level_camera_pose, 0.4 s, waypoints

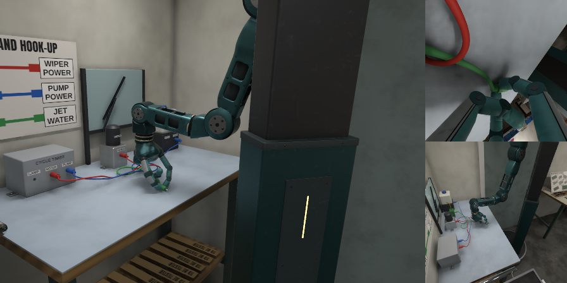R -150 380 905, 44 80 -42, 57 -61 -55, 22, tips 0 30 105, 12 7 150, -13 7 150. Base. Camera 391, 1 24 97, 100 -5 0
R462595476544580458557439445022t500500500i500500500m500500500 B500500500

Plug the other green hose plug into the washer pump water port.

R462581484523578442533438429007i484491490m516491490
